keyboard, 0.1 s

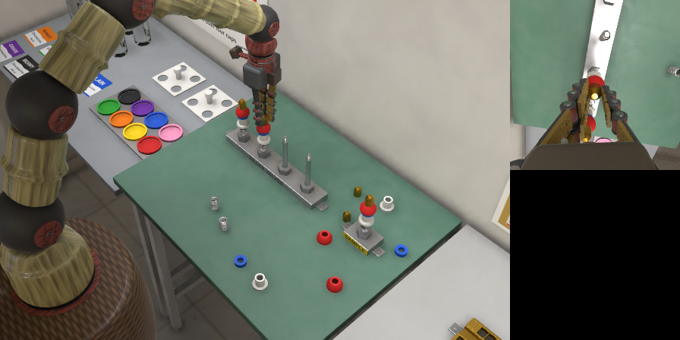R -8 1042 1178, 0 100 0, -58 0 -81, 19. Base. Camera 1203, -2 73 69, 100 3 0

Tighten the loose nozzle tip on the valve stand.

> e12 x19
